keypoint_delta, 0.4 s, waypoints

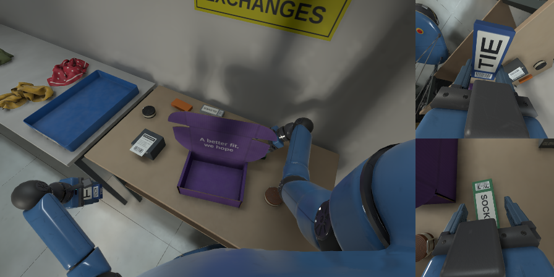R 241 770 513, -69 72 8, 12 0 99, 86. L -430 698 250, 15 92 36, -18 -33 93, 54. Base. Camera 848, 0 81 58, 100 0 0

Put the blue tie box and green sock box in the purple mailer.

R482538500500500504499500495 L500500500501501496499498504 B500500500
